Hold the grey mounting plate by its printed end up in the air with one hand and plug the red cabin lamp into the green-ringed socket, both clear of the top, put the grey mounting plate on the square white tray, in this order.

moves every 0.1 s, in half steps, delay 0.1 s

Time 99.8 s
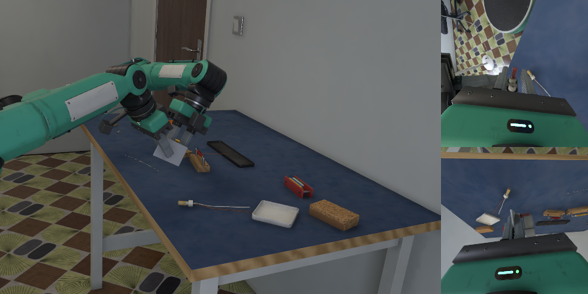C518 R480595516543584532438502579002e407567421 L479598527463588470568547556030e442567615

R496498500506502501500 L524432517493518495500
R496498500513510506500 L517446510487530488500
R498496502527518511500 L510466499482546484500
R498494504540526517500 L505480493478556481500
R496496504550532524500 L501488488476560479500e514506487
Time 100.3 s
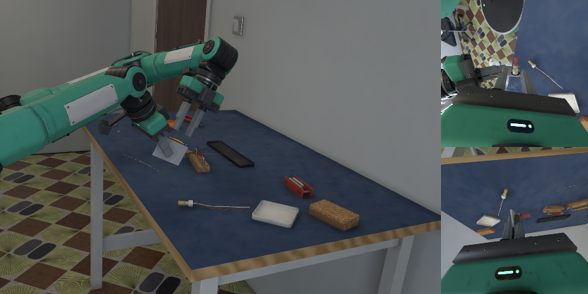C518 R480595517542582538444491582002e407569419 L485584530463588470581546535030e443562611

R493496505555536529500 L499490488473562477500
R495496505555536533500 L499492488472562479500
R495494507554532535500 L499490488474562479500e506486487
R496494504554530537500 L499490488475562477500
R494494503554528540500 L499488488473562477500
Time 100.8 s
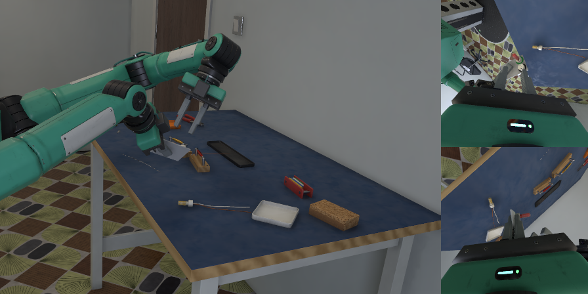C518 R480595518538569561479441578002e408583411 L486582527463588470592531476030e446561609

R493492505551526544500 L499490488472562479500
R495492505549524544500 L497496488476556481500e505490489
R496494504545520542500 L493504487482546484500
R496494502538514537500 L491508487485532488500
R496494500527510525500 L491512491493518493500
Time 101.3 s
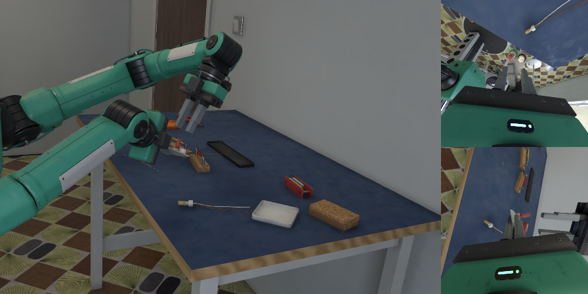C518 R479594520532550581524413544002e407598407 L486581524463588470570505429030e446560607

R496496502516506514500 L493510495496508496500
R496498500
hold
hold
hold
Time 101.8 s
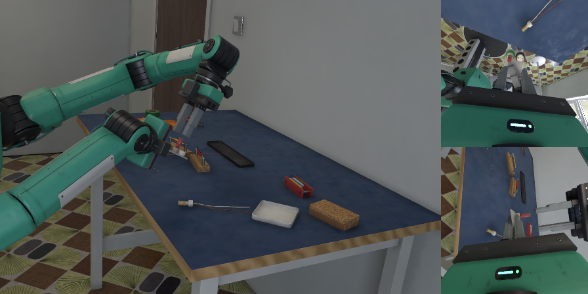C518 R479594520530542586537412531002e406603406 L485583523463588469563500423030e447561607

L498498500500500500540
L498498500500500500540
L496498500500500500540
L496496500500500500519
hold
hold
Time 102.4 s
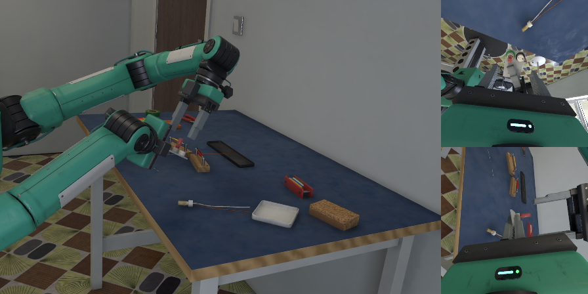C518 R479594520530542586537412531002e406603406 L485583523463588469563500423072e447561607

L496502498
L493508495
L487516492502500500500
L481526488
L478534485
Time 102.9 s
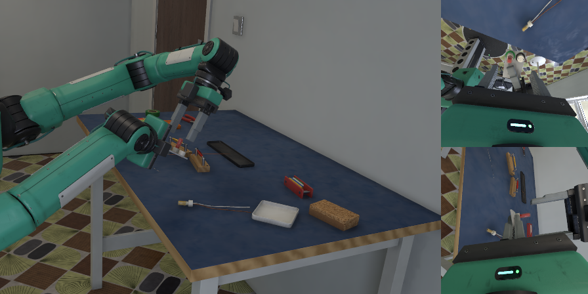C518 R479594520530542586537412531002e406603406 L484585522463588470563500423072e447561607

L480536486
L483528490
L489518493
L493510495
hold
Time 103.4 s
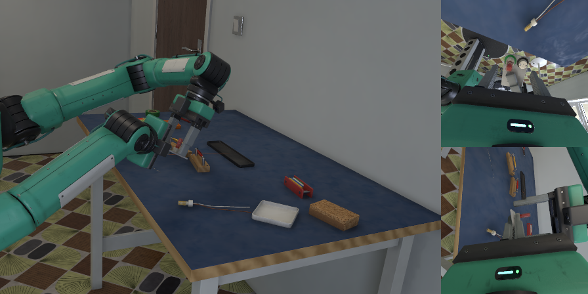C518 R479594520530542586537412531002e406603406 L480593519463588470563501423072e446564609

hold
hold
L498496500500500500460
L498498500500500500460
L496498500500500500460
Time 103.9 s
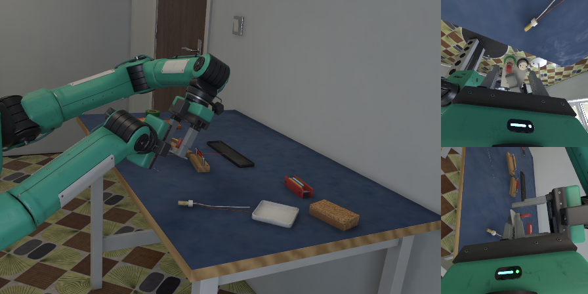C518 R479594520530542586537412531002e406603406 L480594519463588470563501423055e446564609

L496498500500500500490
L496498500500500500490
L498498498500500500490
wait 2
L496498500
hold
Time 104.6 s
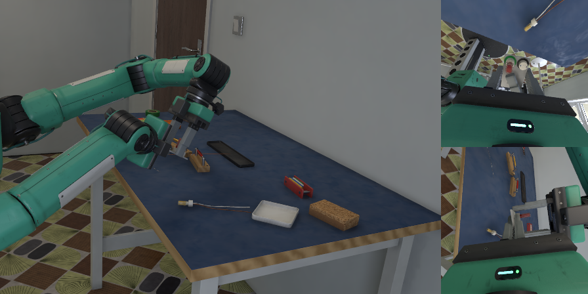C518 R479594520530542586537412531002e406603406 L480594519462588470563501423051e446564609

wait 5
L496500498
hold
hold
hold
R498496502500500500524
hold
hold
hold
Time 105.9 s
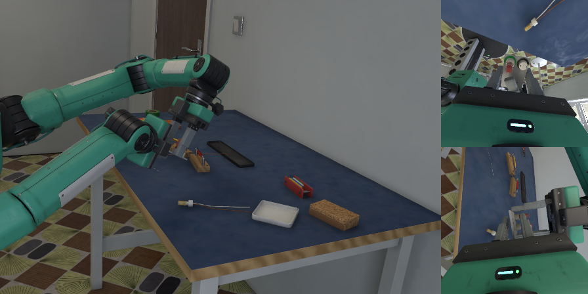C518 R479593520530543585537412531026e406603407 L479594519462588470563501423051e446564609

hold
L498496500
R496498496
R495496493 L500498502
R490488483 L511506505502498498500
R484480466 L531516512504496496500e503492492
R482474450 L557524511509490495500e510482479
R479470441 L584530506513484491500
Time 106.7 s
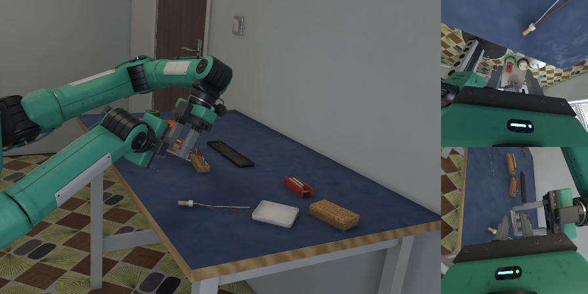C518 R477592516530543585537412531026e405603403 L483596520463588471564501423051e447563608

R480472447 L601534498520480488500
R484480462 L612536493524476485500
R490488479 L616534489524474483500
R493494493 L616534489524472483500e537468408
L616532489522470482500e536472401
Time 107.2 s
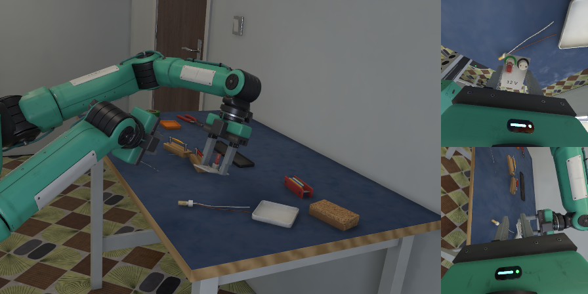C518 R474586505530542586537412531026e401601394 L509605520477595481577506437051e454557594

L616528487522472480500
L612528489520472480500
L606530488518474480500
L588534492514478482500
L557540493510486487500
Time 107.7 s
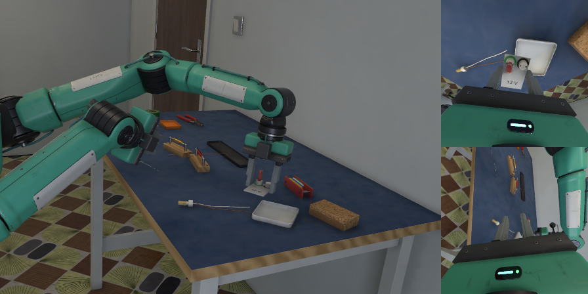C518 R473586505530543585537412531026e401601394 L539614517494600495591504459051e463555569

L531540496505492493500
L512532497
L502520500
hold
hold
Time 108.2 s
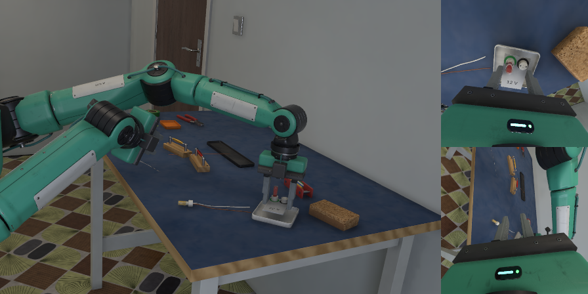C518 R473586505530543585537412531026e401601394 L548623516500600500594500466051e466560561

hold
hold
hold
L496496500
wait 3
L498498500
L498502500
L498506502498502500500
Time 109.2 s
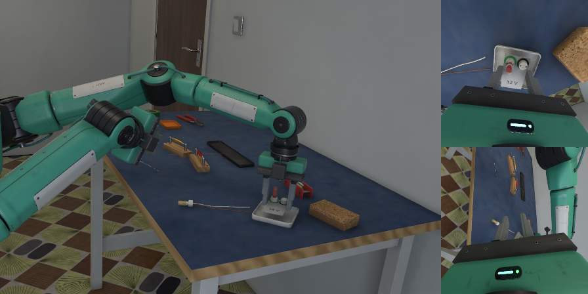C518 R473586505530543586537412531026e401601394 L548624516500600499594500466051e467560562

L498508502
L498506502
L498506500
L498506500500500500500
L496506500
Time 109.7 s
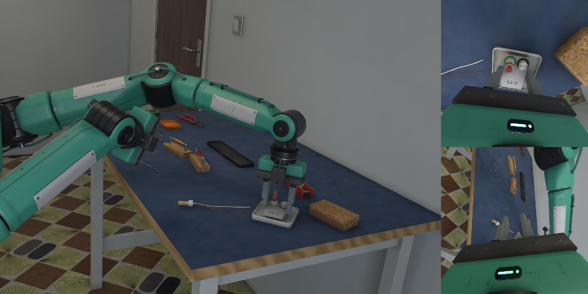C518 R473586505530543586537412531026e401601394 L549626517500600499594500465051e467561562

L496506500
L496508500
L498508500
L498508500e504504486
L496496500e503504492
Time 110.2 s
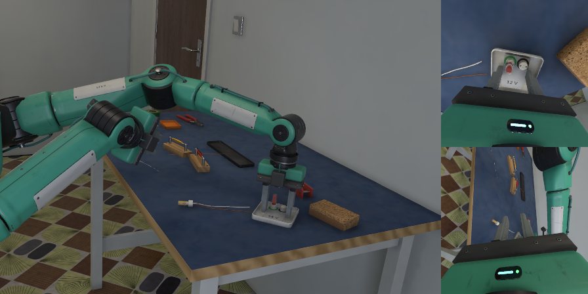C518 R473586505530543586537412531026e401601394 L549629517499600498594500465051e467562562

Le502506496
hold
hold
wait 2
L498498500500500500510
hold
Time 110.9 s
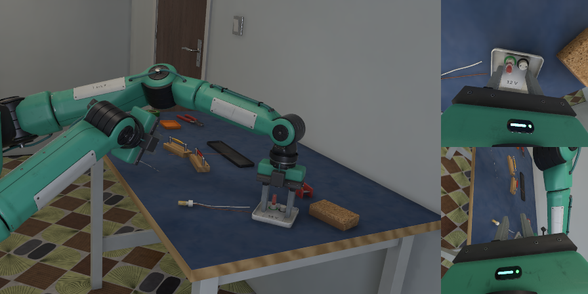C518 R473586505530543586537412531026e401601394 L548629517499600498594500465051e467562562

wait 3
L498496500
hold
L496492500
L496484500
L496466500
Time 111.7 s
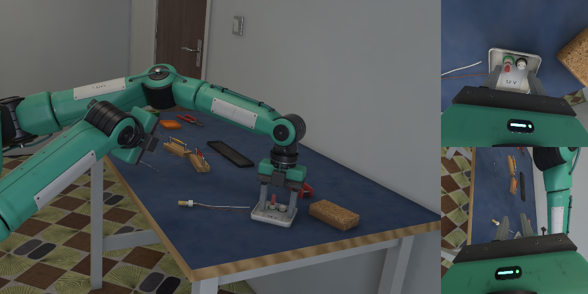C518 R473586505530543586537412531026e401601394 L549629517499600498594500465061e467562562

L498446498
L496422498
L496406500
L496400502
L496404500
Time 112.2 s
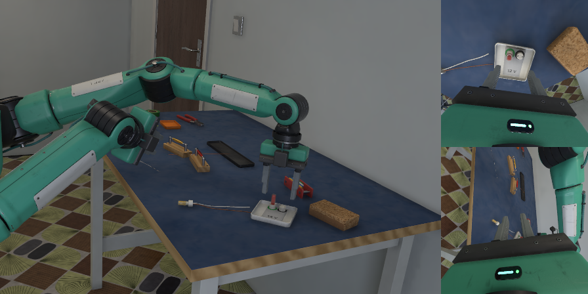C518 R473586505530543586537412531026e401601394 L549613517499600498594500465061e465556561

L496422498
L496446500
L496472500
hold
hold
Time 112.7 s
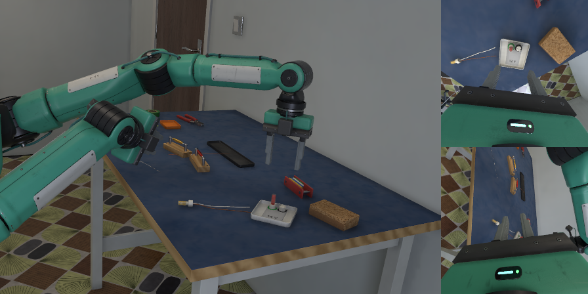C518 R473586505530543586537412531026e401601394 L549596517499600498594500465061e464552556

hold
hold
hold
hold
hold
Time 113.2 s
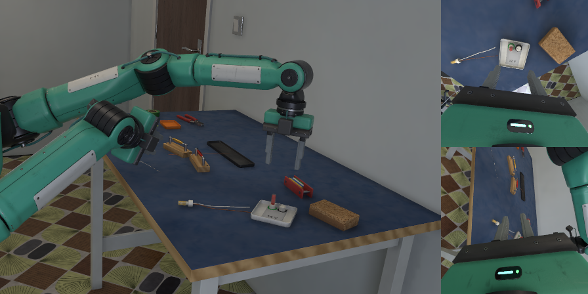C518 R473586505530543586537412531026e401601394 L549596517499600498594500465061e464551556

hold
hold
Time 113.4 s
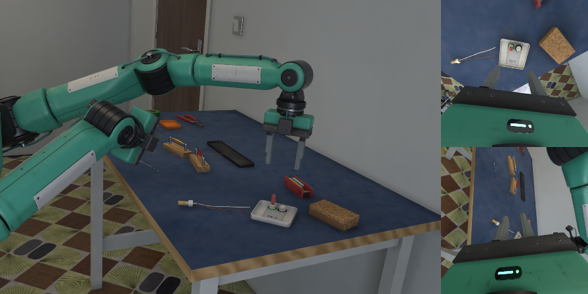C518 R473586505530543586537412531026e401601394 L549596517499600499594500465061e464552556

L496496500
done
